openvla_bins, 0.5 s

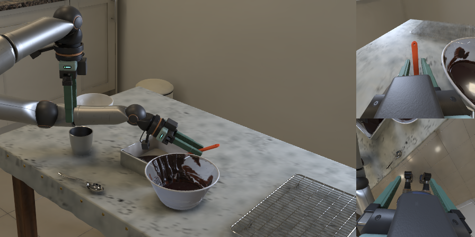R -267 -22 1313, -5 91 42, 7 43 -90, 80. L 65 99 1656, 87 49 10, -12 41 -90, 30. Camera 1628, 5 -91 -42

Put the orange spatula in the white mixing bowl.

128 128 128 128 128 128 255 129 126 126 128 128 128 0
